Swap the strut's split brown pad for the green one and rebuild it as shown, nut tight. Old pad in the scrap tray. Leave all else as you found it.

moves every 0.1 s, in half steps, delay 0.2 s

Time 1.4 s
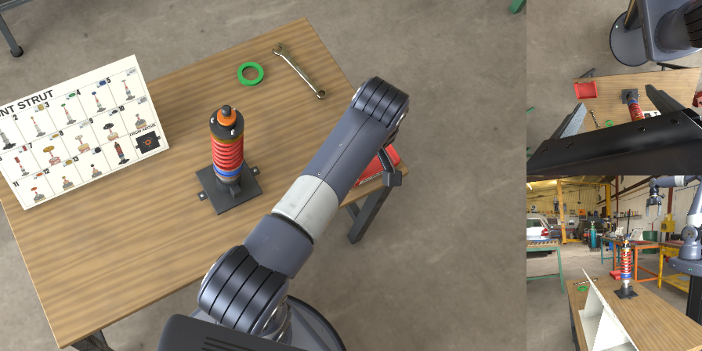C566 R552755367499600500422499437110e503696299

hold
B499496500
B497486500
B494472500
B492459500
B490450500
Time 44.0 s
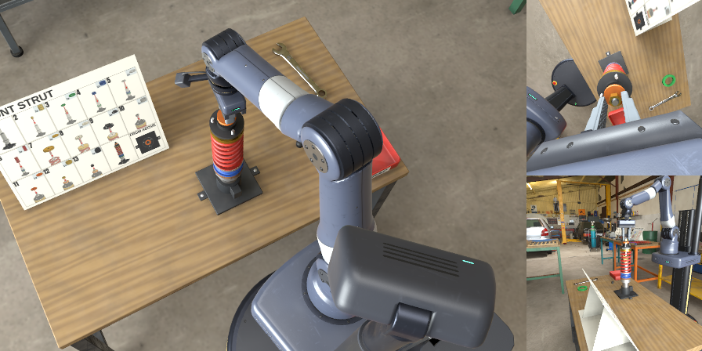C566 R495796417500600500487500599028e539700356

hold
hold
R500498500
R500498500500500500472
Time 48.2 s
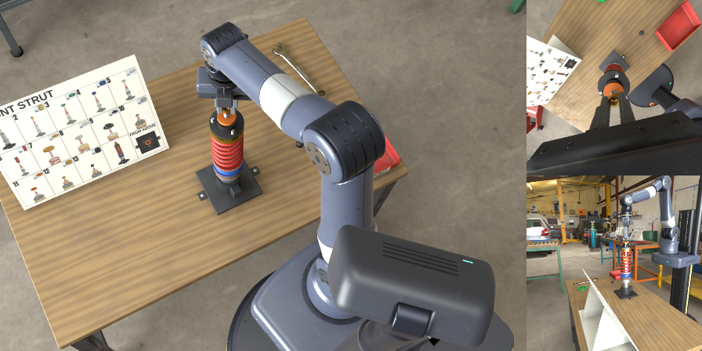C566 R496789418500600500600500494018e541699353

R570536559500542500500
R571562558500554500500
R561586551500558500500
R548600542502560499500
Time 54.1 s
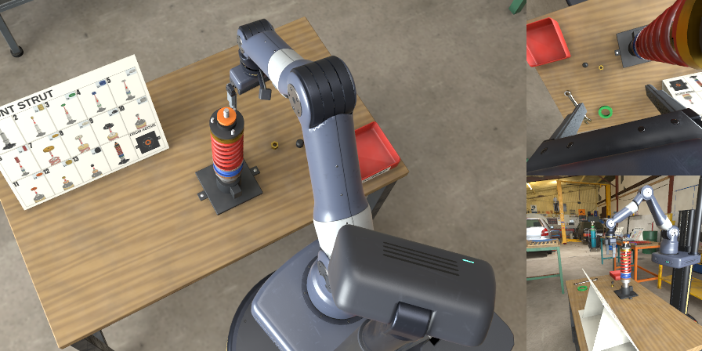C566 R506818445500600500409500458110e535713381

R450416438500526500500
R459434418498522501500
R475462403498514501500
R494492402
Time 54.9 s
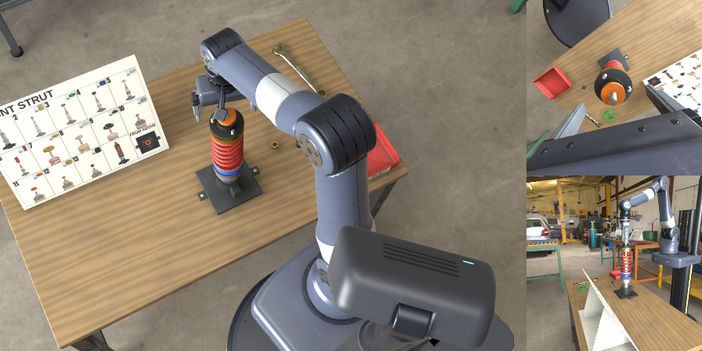C566 R495801418500600500402500479110e537701358

R502550499
R502530499501500502461
R502512499
R502504499500500500500
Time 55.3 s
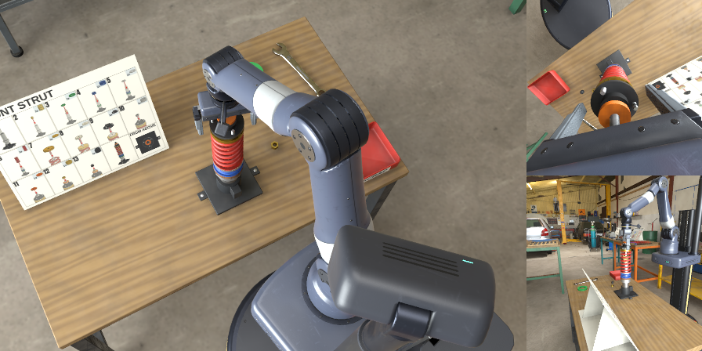C566 R495812417500600500402500479110e535703362

hold
hold
hold
hold
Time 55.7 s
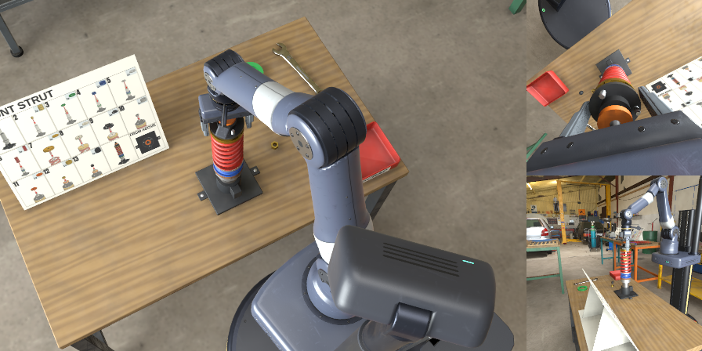C566 R495812417500600500402500479078e534703362

hold
R502498499500500500495
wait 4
R502488499
R502472499
R500448500
R500426500
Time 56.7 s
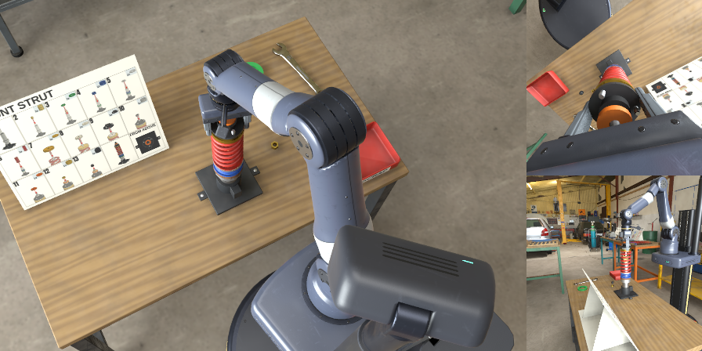C566 R495811417500600500402500479075e535703361

R502416499
R502420499
R499430498
R494442495500504500500
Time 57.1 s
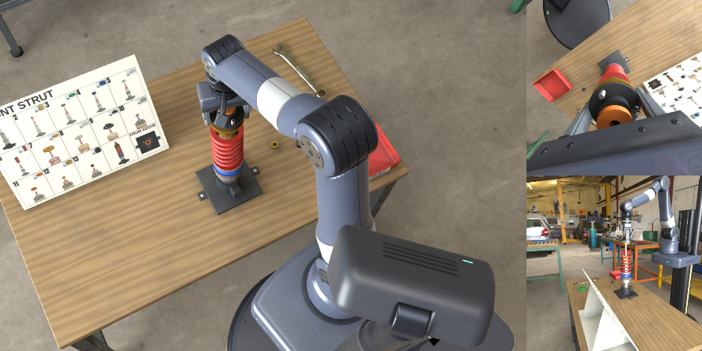C566 R495796417500600500402500479075e539700355

R472458483500516500500
R445476470500530500500
R429512465500544500500
R426546468501550502500
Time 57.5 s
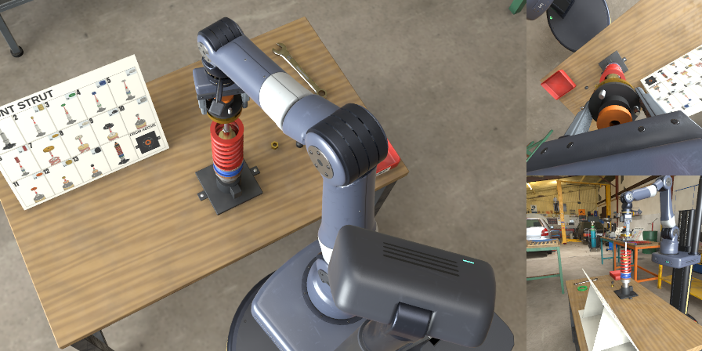C566 R489785414500600500400500491075e539699352

R436574475501548502500
R449590484501544502500
R460598493499540502500
R466600498499536502500
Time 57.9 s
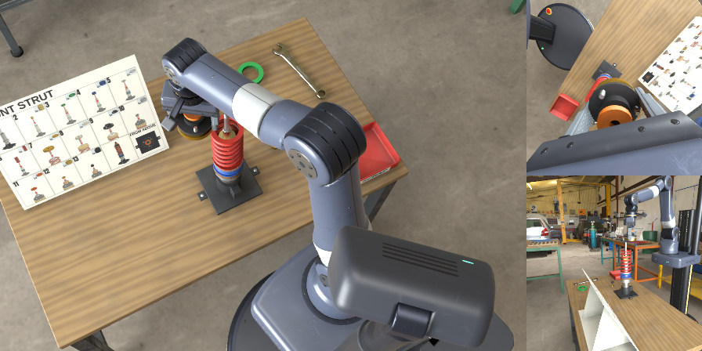C566 R475800409500600500404500526075e529703357

R471602500500532500500
R473604500500528500500
R473604502501526502500
R476600505501524502500
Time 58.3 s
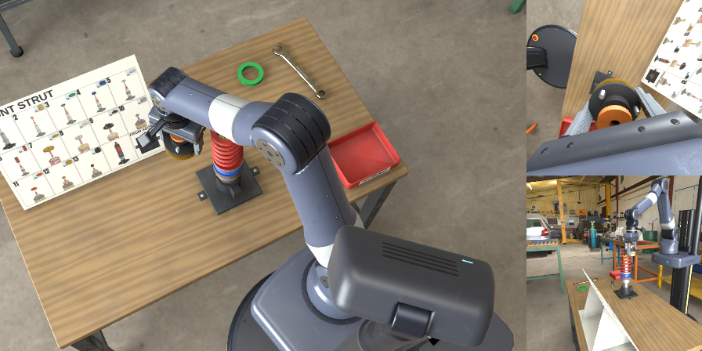C566 R467823408500600500413501549075e517712366

R476602505501522502500
R474604504500520500500
R471600502502518499500
R471600502501516502500
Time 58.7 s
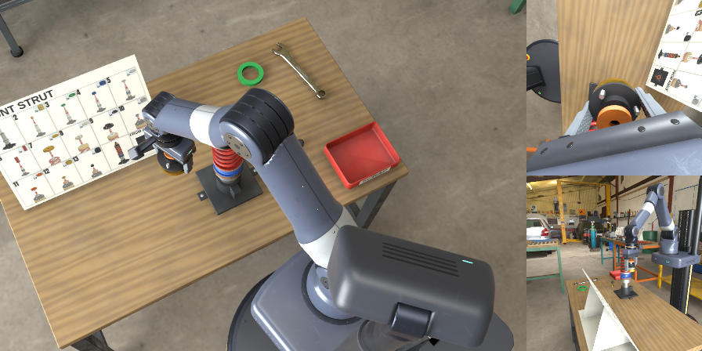C566 R461846409500600500423500563075e504725374

R469600501501514502500
R466600500501512502500
R462598497501508502500
R463592496501504502500
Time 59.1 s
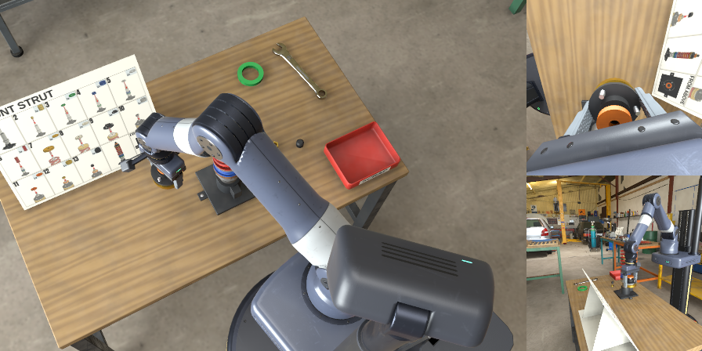C566 R454866409500600500430500571075e493742380

R475586495
R491574497
R498550501
R502532499500500500500
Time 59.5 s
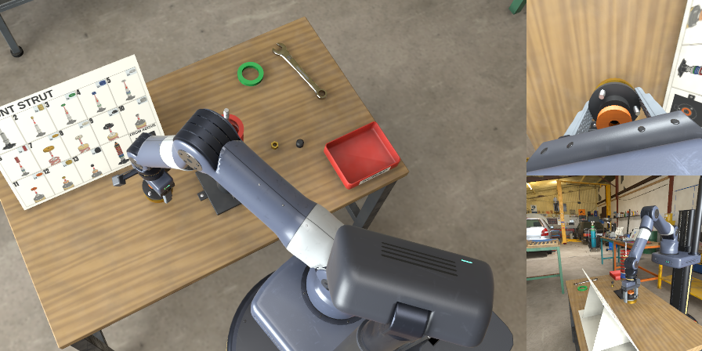C566 R447889409500600500432500573075e485759382

R502518499
R502508499
hold
hold
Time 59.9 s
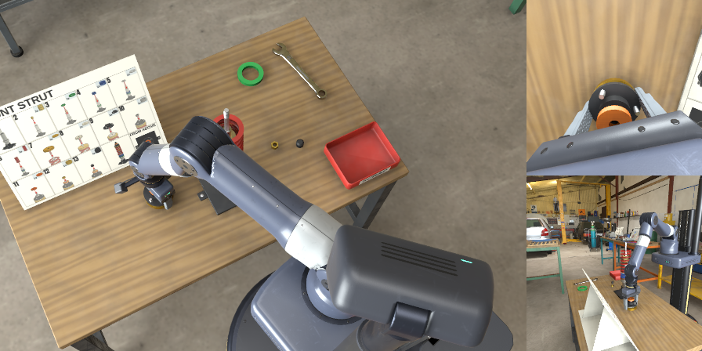C566 R447894408500600500432500573075e484764383

R502496499500500500500
hold
hold
hold
R502494499
hold
hold
hold
R502498499500500500515
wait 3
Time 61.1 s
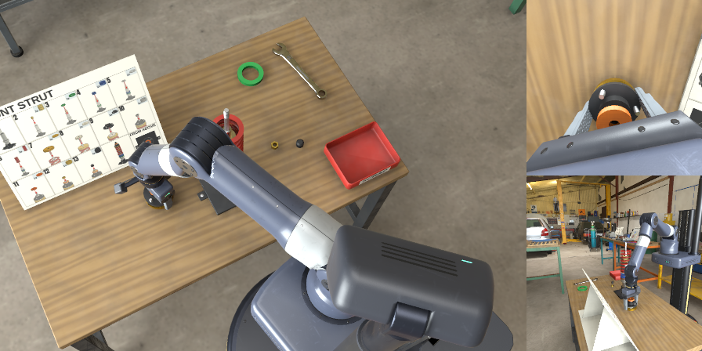C566 R447894408500600500432500573081e484764383

R502500499
hold
hold
R502496499
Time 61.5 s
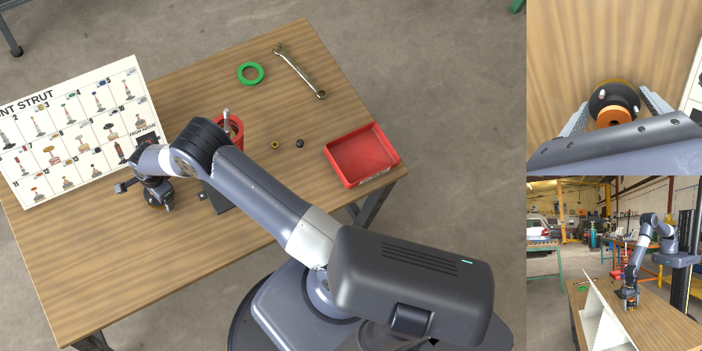C566 R447894408501600500432501573090e484764383

R502482499501500502500
R502462499501500502520
R504426499
R505396496499502502500
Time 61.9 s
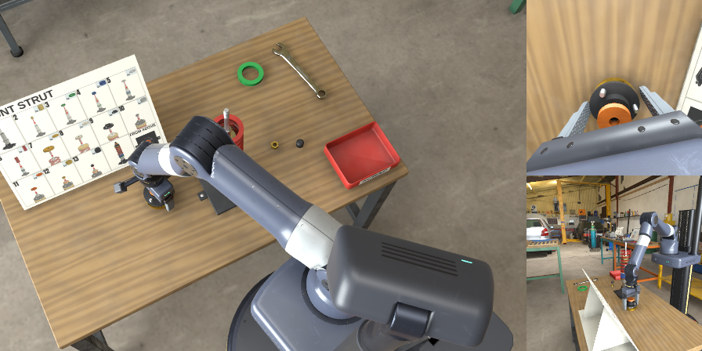C566 R447890408500600500432500573096e485761382

R507380489497504505500
R511380482493506506500
R517382474490508509500
R525384465487512512500
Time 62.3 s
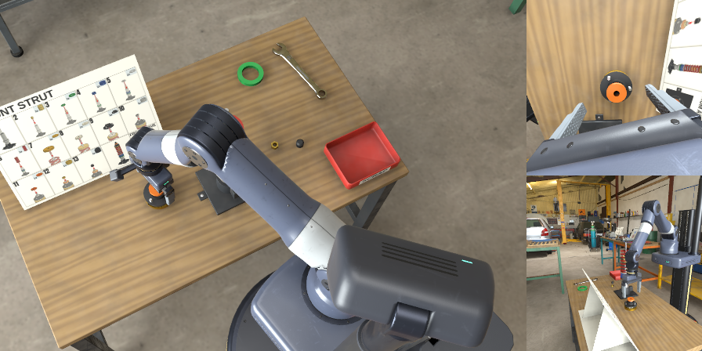C566 R449863406495600497435499576110e492741378

R537390456486516517500
R547400446483518522500
R558410441481522527500
R570420440481526528500
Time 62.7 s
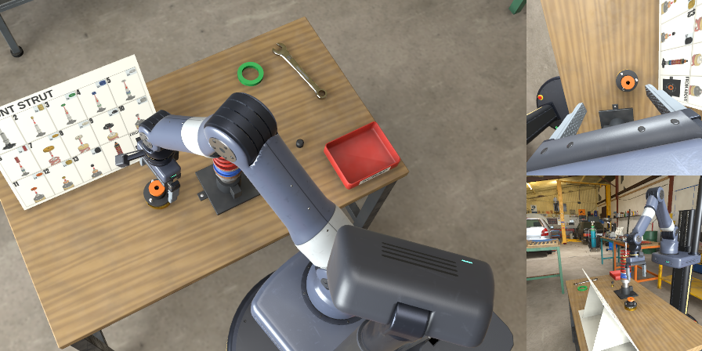C566 R456843397483598489443499582110e507720370

R581434443482530530500
R589446449484532532500
R599456460487532533500
R607462473489534533500
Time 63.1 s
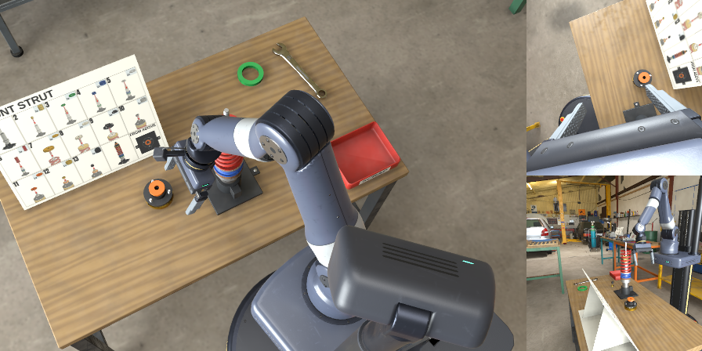C566 R472828385458589484462499593110e528705361

R606472491490534530500
R599480510493532527500
R590488530495530526500
R583496546498530528500
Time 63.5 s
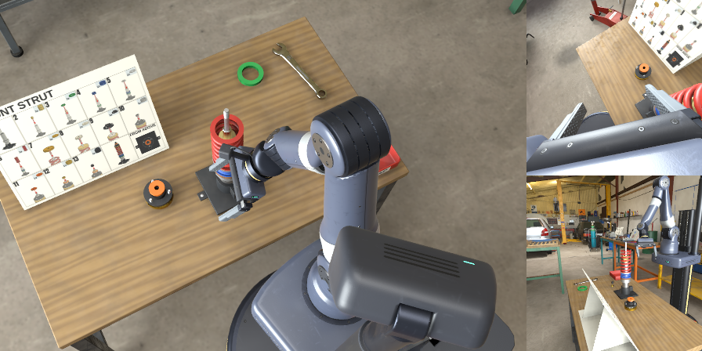C566 R495822382436576492487500599110e545699357

R570506569501534531500
R558514589502536535500
R531524604506536540500
R505532603508534541500
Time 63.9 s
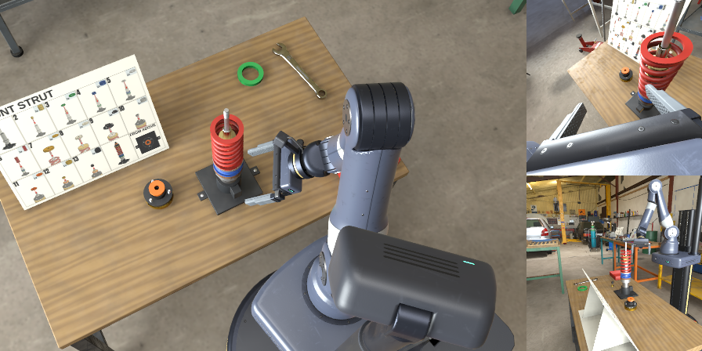C566 R510822396419558510512500599110e557705373

R485526575507524529500
R476516545505514517500
R480506516
hold
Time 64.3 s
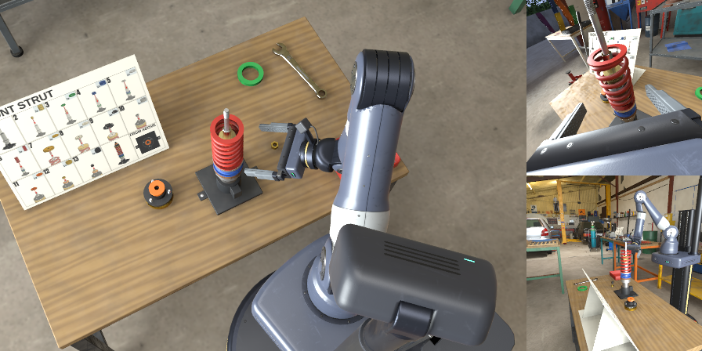C566 R508827414412538529531500595110e560720394

hold
hold
R500500500
R498500501
R488500503
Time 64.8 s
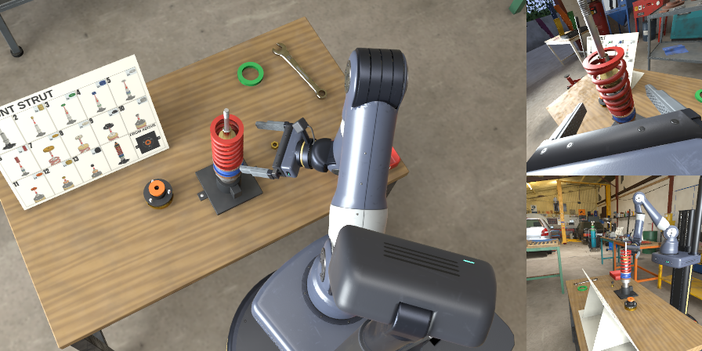C566 R507827414412538529531500595110e559721395

R475498507
R452498514
R437498521
R439500520
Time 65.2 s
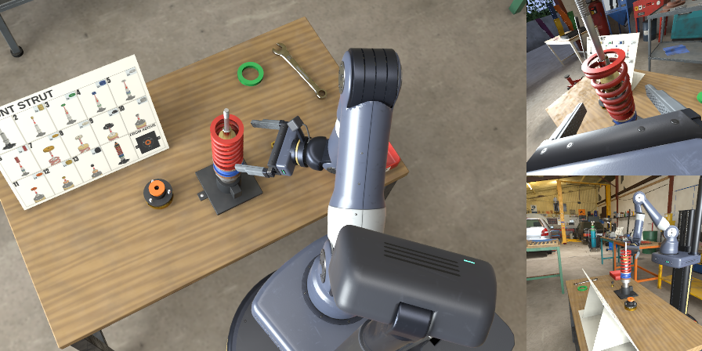C566 R502827416412538529531500595110e554721395

R449498517
R464498513
R475498507
hold
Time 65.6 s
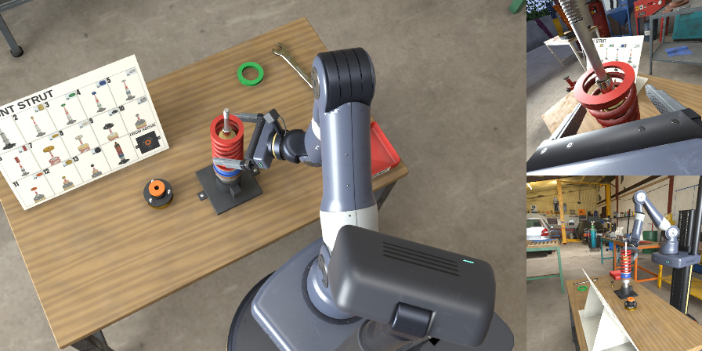C566 R490827420412538529531500595110e544721394

R498500501
hold
R502498499500500500461
hold
hold
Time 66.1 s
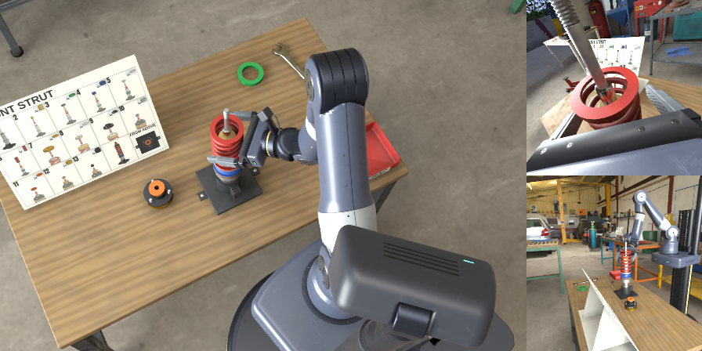C566 R489827420412538529531500595110e543721394

hold
hold
hold
hold
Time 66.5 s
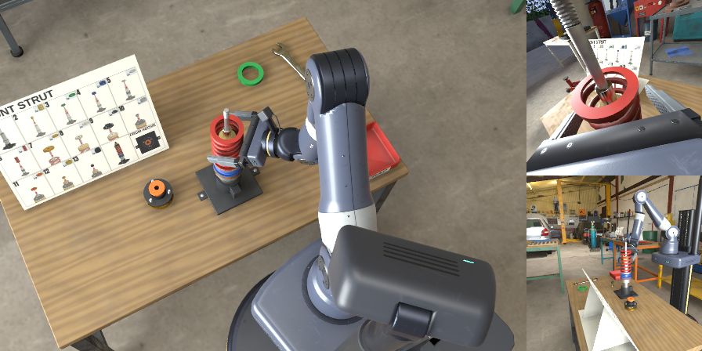C566 R489827420412538529531500595101e543721394

hold
hold
R500500500
hold
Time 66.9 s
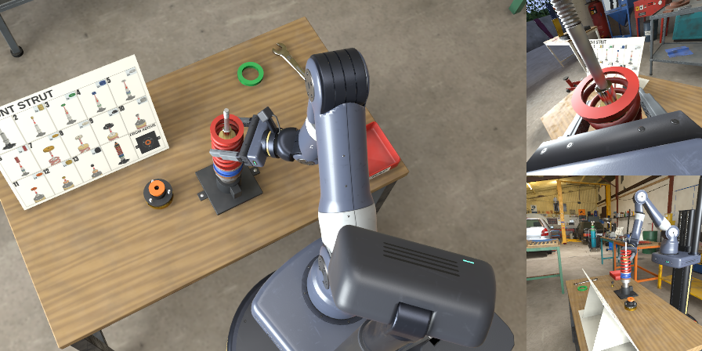C566 R489827420412538529531500595077e543721394

R500500500500500500494
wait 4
R500486500
R500468500
R502432499
R504402499
R504382499
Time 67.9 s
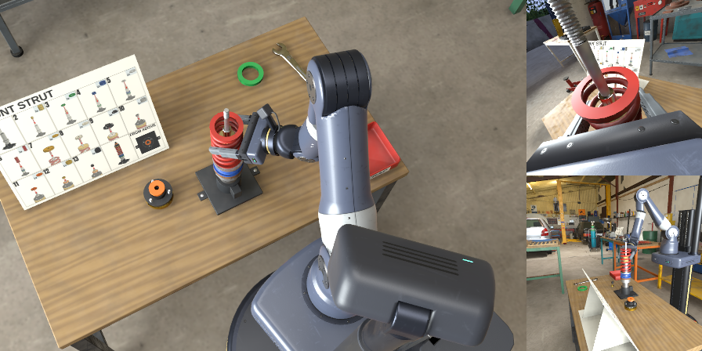C566 R489821420412538529531500595077e544716387

R502378499
R500376500
R500376500
R502374499
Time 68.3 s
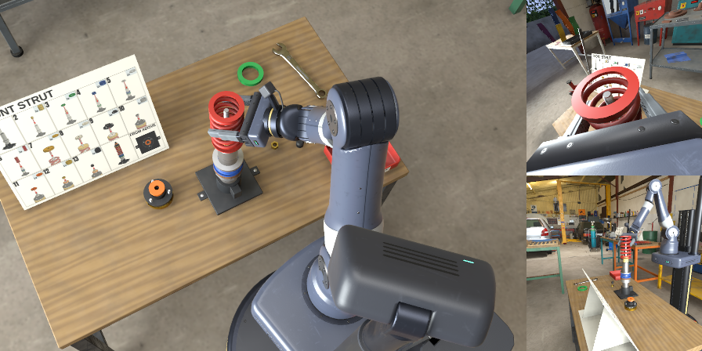C566 R489792420412538529531500595076e550701362

R502378499
R502394501
R501414504
R501442523501502502500
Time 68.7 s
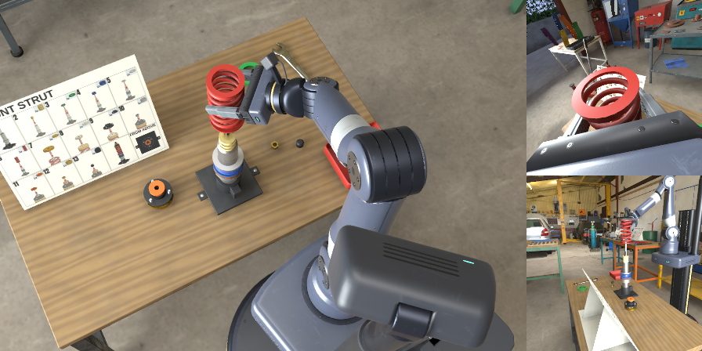C566 R489769420412538528531500595076e554695340

R497464547501504502500
R493500575501506502500
R490532593502506501500
R486568588
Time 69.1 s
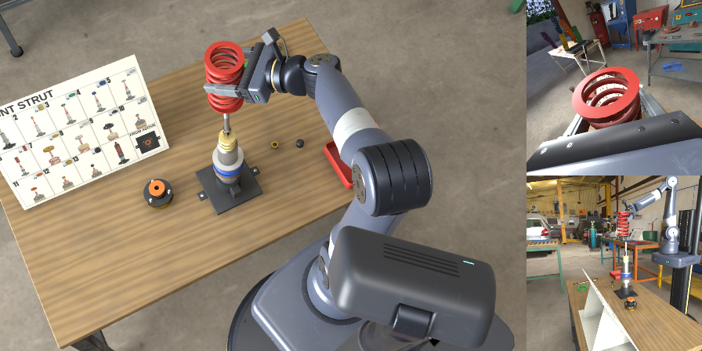C566 R488764429413538531533500594076e554696343

R485594569500502500500
R484606553
R484608544
R484612544500502500500
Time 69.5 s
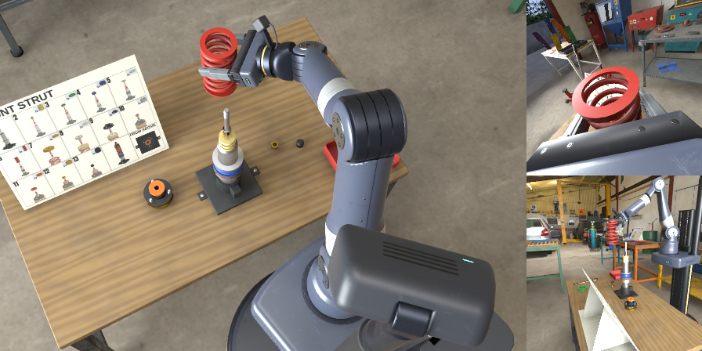C566 R484786447413537532535500594076e548703367

R483610542
R484608544500502500500
R483606547
R481606549500504500500
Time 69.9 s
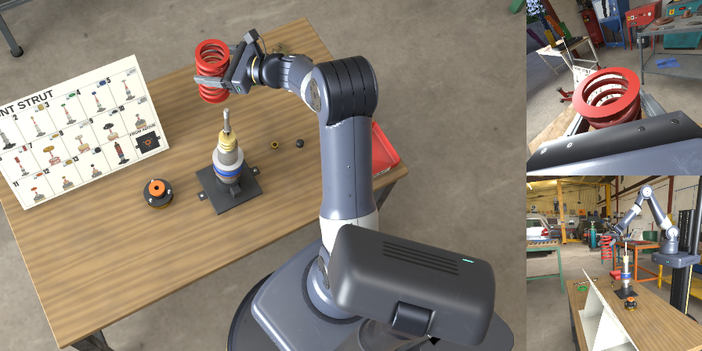C566 R479810458413537533536500593076e542717389

R482606553
R484600557500504500500
R483602561500504500500
R483596563500506500500
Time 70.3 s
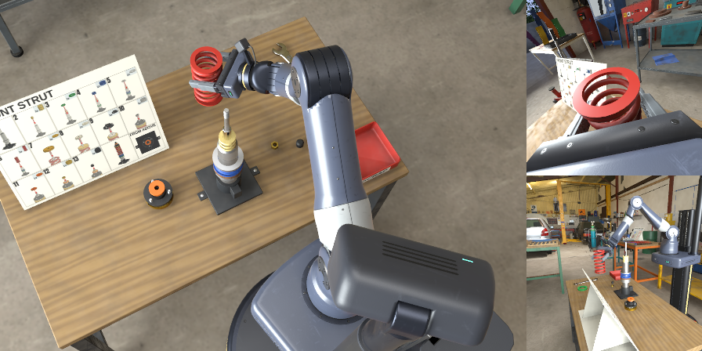C566 R475831469414537535538500593076e537737406

R484596565499506498500
R484590565500506500500
R485590563500506500500
R490578545502506499500
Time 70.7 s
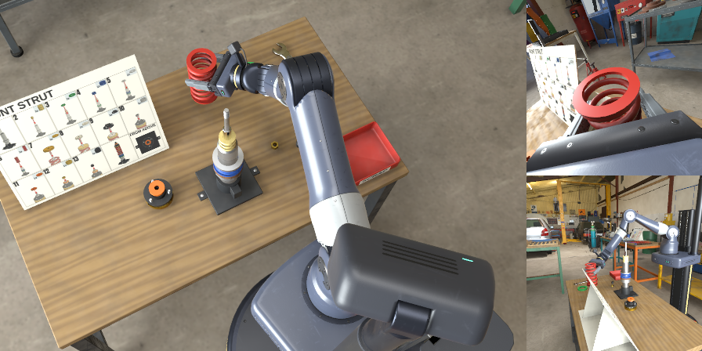C566 R471852484415537538541500591076e533761416

R497566524
R500548506
R502536499
R501518498
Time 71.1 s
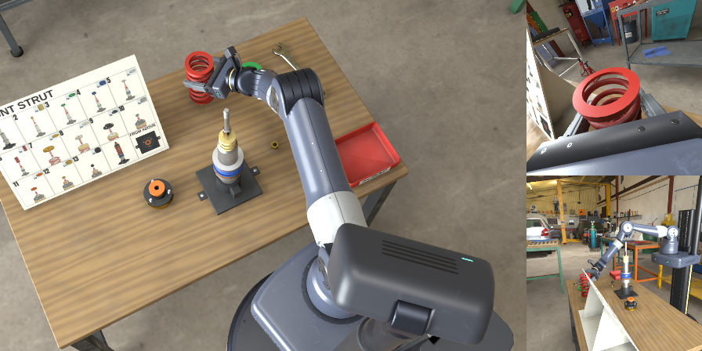C566 R469868491416537540543500590076e532778419

R501508498
hold
hold
R502496499500500500500
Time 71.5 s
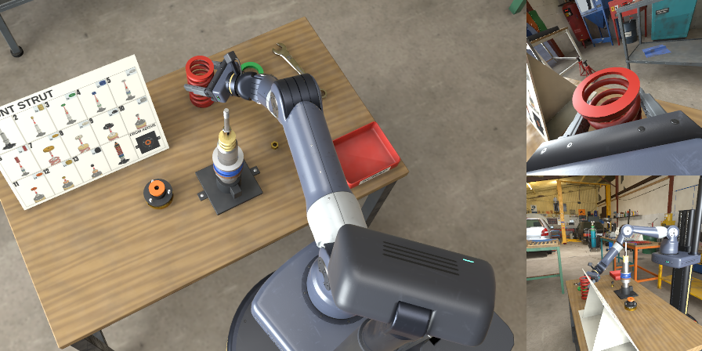C566 R469871490416537541543499590076e532781419

hold
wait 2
R501494498
hold
hold
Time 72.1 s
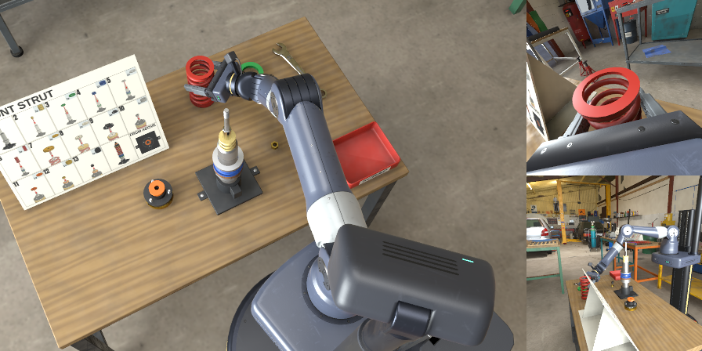C566 R469871490416537541543499590076e532781419

hold
R500498500500500500516
hold
R501498498
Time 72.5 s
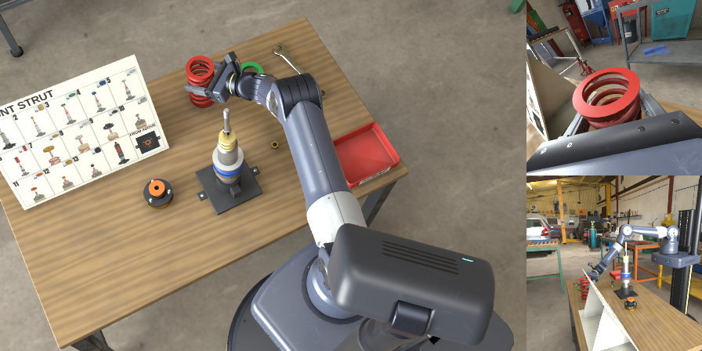C566 R469871491416537541543499590078e532781419

hold
hold
hold
R501500498
hold
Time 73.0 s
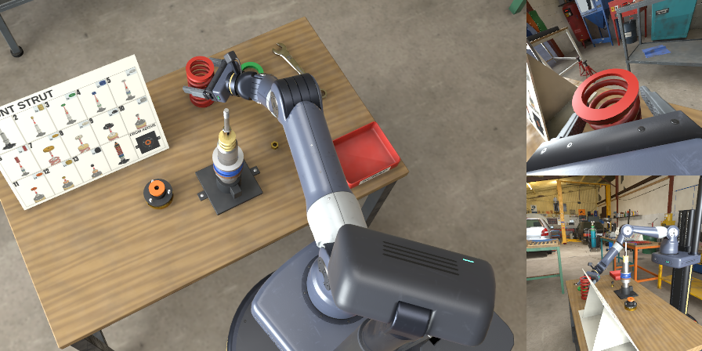C566 R469871491416537541543499590092e532781419

hold
R501498496498500501500
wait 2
R504500499
R516502491
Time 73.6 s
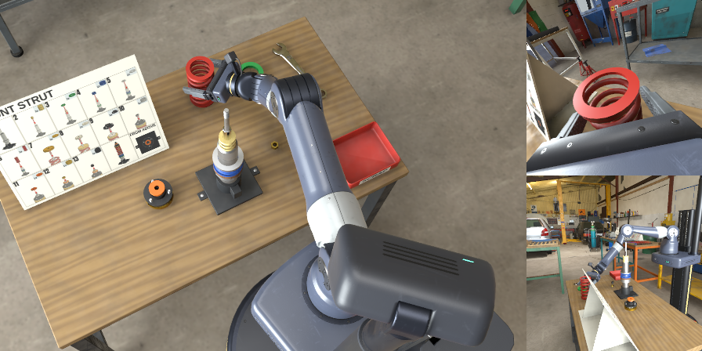C566 R469871490416537540543500590092e532781419

R534504480500500500518
R556500463
R573492443500498500500
R576482425500494500500
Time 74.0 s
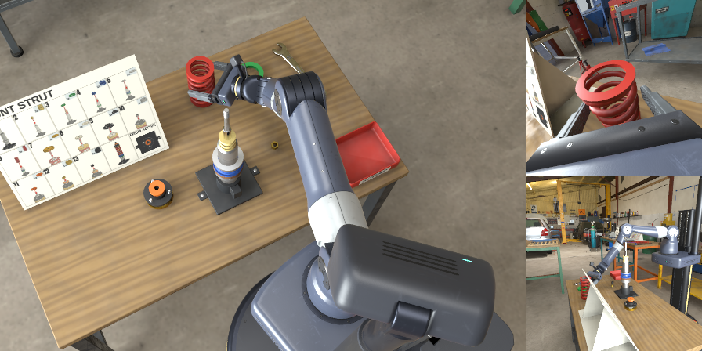C566 R478872484416537540544500590107e536778420

R574476411500492500500
R574474405500490500500
R576472404500490500500
R578472406500490500500
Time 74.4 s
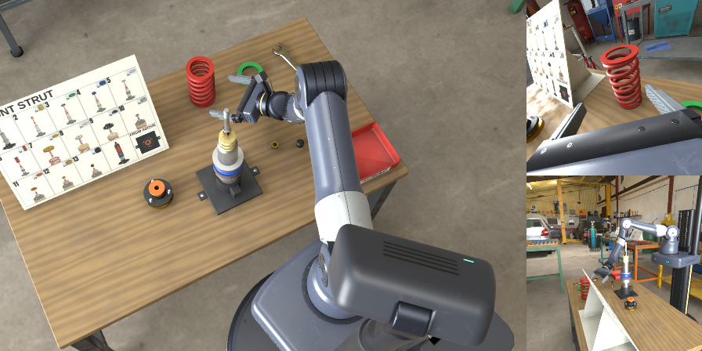C566 R493867468415537537540500592110e546766419

R578474406500488500500
R575478403500490500500
R567480401500492500500
R546480395498492501500
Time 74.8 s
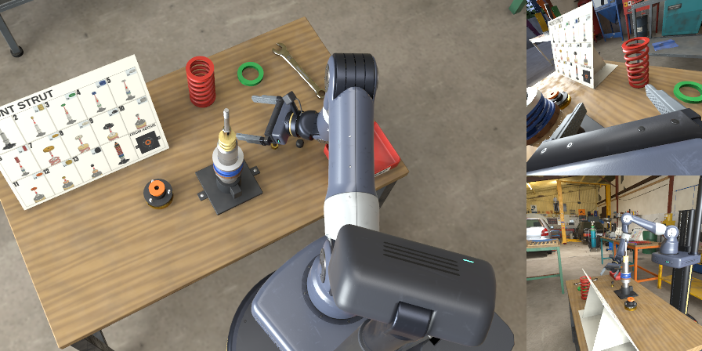C566 R511862446413538531533499594110e561757417

R522482385
R481486387
R448490403
R433494434500500500500
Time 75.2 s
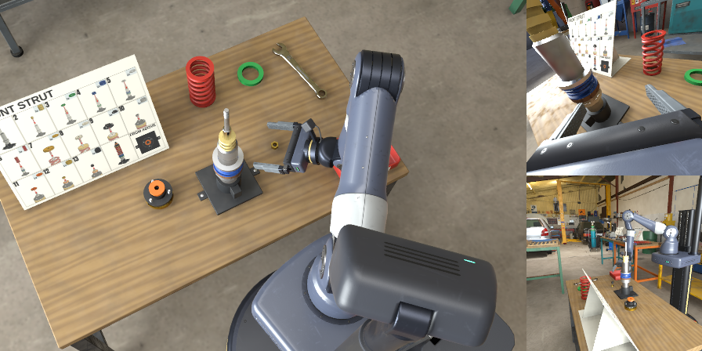C566 R514859425412538529531500595110e567753415

R432496466
R436498494
R443498511
R454498514
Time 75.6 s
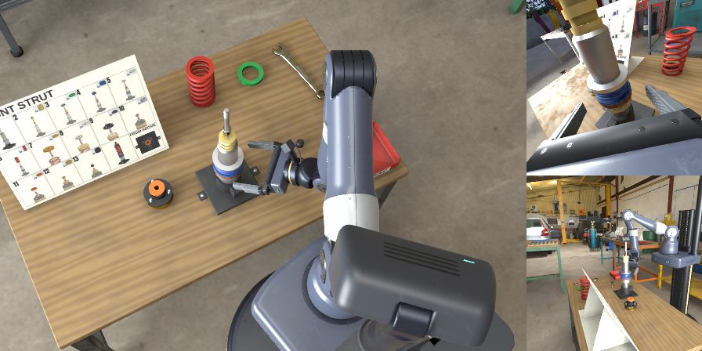C566 R498858417412538529531500595110e551753416

R471498509501500502460
R487498504
R496500501500500500500
hold
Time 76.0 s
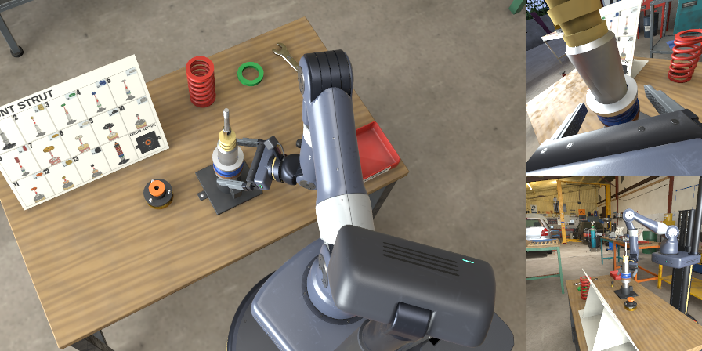C566 R493858419412537529531500595098e543753415

hold
hold
hold
hold
